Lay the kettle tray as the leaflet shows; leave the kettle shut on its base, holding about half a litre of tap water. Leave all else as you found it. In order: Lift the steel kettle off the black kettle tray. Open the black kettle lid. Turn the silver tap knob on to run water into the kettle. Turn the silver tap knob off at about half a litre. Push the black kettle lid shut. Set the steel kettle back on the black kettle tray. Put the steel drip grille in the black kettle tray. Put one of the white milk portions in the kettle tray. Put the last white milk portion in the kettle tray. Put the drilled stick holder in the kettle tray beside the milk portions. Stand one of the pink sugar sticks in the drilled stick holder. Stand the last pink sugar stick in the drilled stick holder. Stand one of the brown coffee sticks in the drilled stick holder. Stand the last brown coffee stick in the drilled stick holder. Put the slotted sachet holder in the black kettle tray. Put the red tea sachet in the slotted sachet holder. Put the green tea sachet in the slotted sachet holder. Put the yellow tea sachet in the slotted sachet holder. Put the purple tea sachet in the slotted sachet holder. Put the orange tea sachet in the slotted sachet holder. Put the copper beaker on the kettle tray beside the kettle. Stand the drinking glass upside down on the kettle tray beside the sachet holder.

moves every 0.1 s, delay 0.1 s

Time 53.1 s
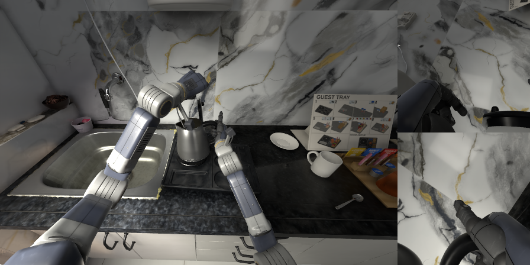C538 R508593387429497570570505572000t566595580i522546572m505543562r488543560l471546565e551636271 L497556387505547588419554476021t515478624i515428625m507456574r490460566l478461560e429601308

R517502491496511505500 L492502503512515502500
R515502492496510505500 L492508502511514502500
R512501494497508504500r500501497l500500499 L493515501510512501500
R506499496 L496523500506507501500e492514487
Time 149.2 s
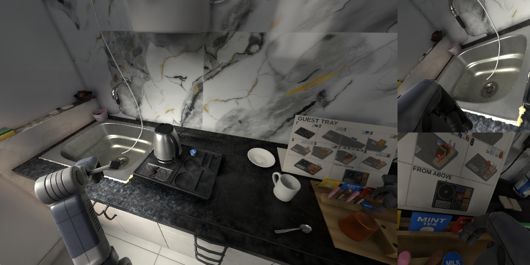C538 R672644322489599511573500568060t515510624i524584625m506585625r490540566l478539560e609616243 L402620335488597521548525416000t521456580i517452625m506456574r490460566l478461560e442640264

hold
hold
R498498499
R497498499
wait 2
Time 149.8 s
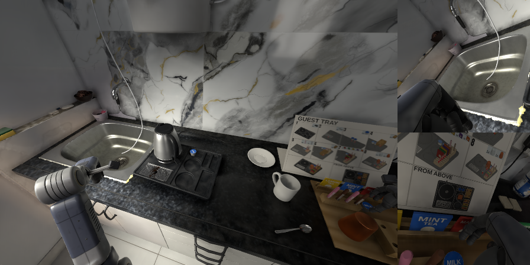C538 R672644322490599511573500568060t515510624i524584625m506585625r490540566l478539560e609616243 L402620335488597522548525416000t521456580i517452625m506456574r490460566l478461560e442640264

hold
R500508499t500505500i500495500m500495500
R500516499
R500516499t500505500i500495500m500495500
R499511499t500504500i500495500m500495500
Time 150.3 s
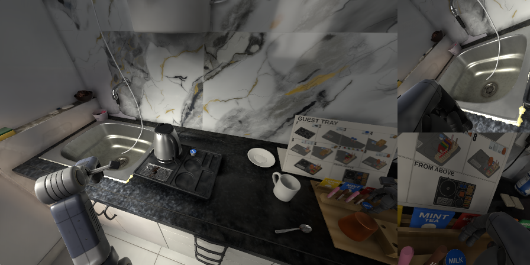C538 R672647321489599511573500568052t515513624i524580625m506581625r490540566l478539560e608617243 L402620335488597522548525416000t521456580i517452625m506456574r490460566l478461560e442640264

R499505499501500499500t500504500i500495500m500495500
Rt500504500i500495500m500495500
Rt500504500i500495500m500495500
Rt500504500i500495500m500495500
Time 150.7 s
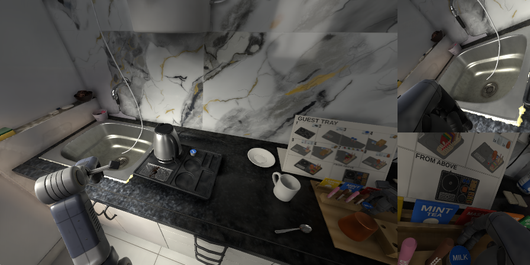C538 R672651321490599511573500568042t515518624i524574625m506575625r490540566l478539560e606619243 L402620335488597522548525416000t521456580i517452625m506456574r490460566l478461560e442640264

Rt500504500i500495500m500495500
Rt500504500i500495500m500495500
Rt500504500i500495500m500495500
Rt500499500i500501500m500495500
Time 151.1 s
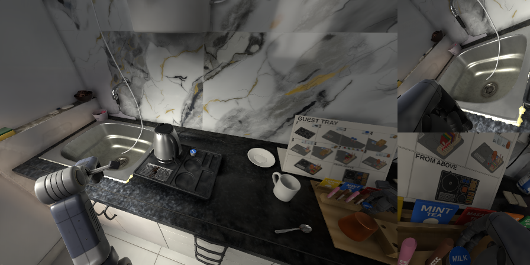C538 R672651321490599511573500568032t515522625i524568625m506568625r490540566l478539560e606619243 L402620335488597522548525416000t521456580i517452625m506456574r490460566l478461560e442640264

Ri500501500m500497500
R499497499t500506499i500497499m500499499r500500499l501500499
R499488499t501512498i499494499m500498498r500500497l501500497
R499475499t500508499i500497500m500499499
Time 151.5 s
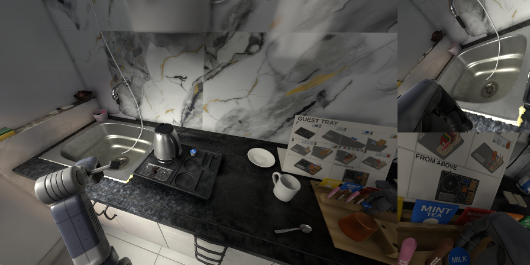C538 R672650321490599511573500568031t515521625i524568625m506566626r490540566l478539560e606619243 L402620335488597522548525416000t521456580i517452625m506456574r490460566l478461560e442640264

R499458499t500507499i499496499m500497499r500500497l501500497
R497445500t500508499m500496499r500500497l501500497e517479501
R485443506500498500500i499495499r500500497e516479503
R471450512500496500500t501509498r500500497l500500498e511484506
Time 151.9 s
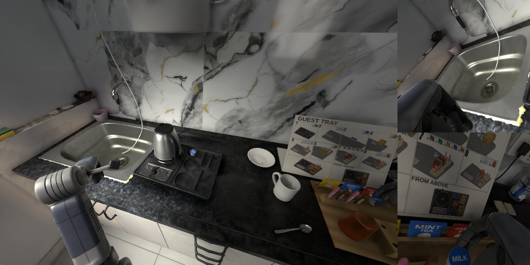C538 R672634322490599511573499568029t515523624i524567625m506566625r490540562l479539556e611613243 L402620335488597522548525416000t521456580i517452625m506456574r490460566l478461560e442640264

R454469519500495500500r500501497l500501498e502497508
R443488524499493500500t501510498i500494499m500496499l500501498e494507509
R438499526500492501500t501511498m500495498r500501498l500501498e491511511
R437501527500492501500i499493498r500501498e490511513
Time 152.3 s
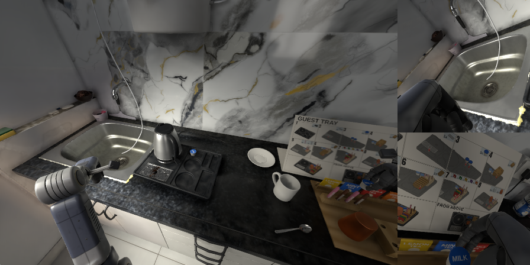C538 R654620329490599510568499573028t515524624i524567626m506566625r490540559l479540553e612611246 L402620335488597521548525416000t521456580i517452625m506456574r490460566l478461560e442640264

R438501526500493500500l500501499e491509515
R438501526500493500500r500501499l500501499e492506518
R438502526500492501500e492505520
R438501527500492501500e493502523
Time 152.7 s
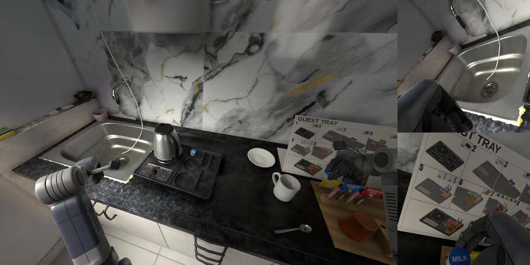C538 R627621341489599509559499580028t515523624i524566625m506566625r490541557l478541552e608616252 L403620335488597521548525416000t521456580i517452625m506456574r490460566l478461560e442640264

R438501527500493500500t502512498i499494499r499501499e493500525
R438501526500493500500
R439501526500492500500
R439501526501492501500
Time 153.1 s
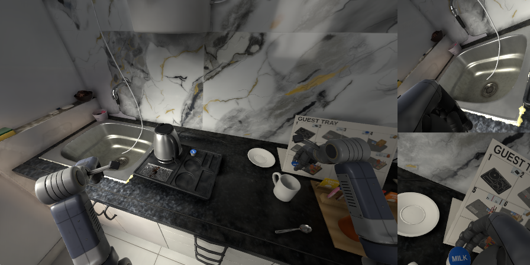C538 R600622353488599507550500587027t515524625i524567626m506566625r490542556l478541551e605616263 L403620335488597521548525416000t521456580i517452625m506456574r490460566l478461560e442640264

R438501526501493501500e488493533
R438501526500493500500e487490535
R439501526500492500500e482489536
R439501526501492500500e478489536
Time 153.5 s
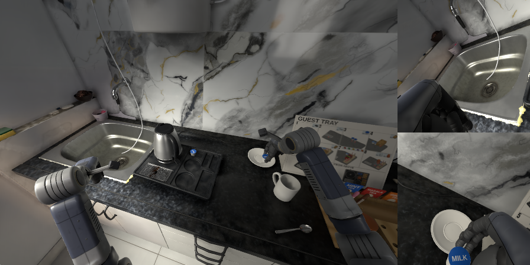C538 R573623365487599506540500592027t515524625i524567626m506566625r490542556l478541551e599613277 L403620335488597521548525416000t521456580i517452625m506456574r490460566l478461560e442640264

R439501526501493500500e475488535
R439501526501493500500e472486535
R438501526500492501500e469485534
R438501526500492501500e465484532
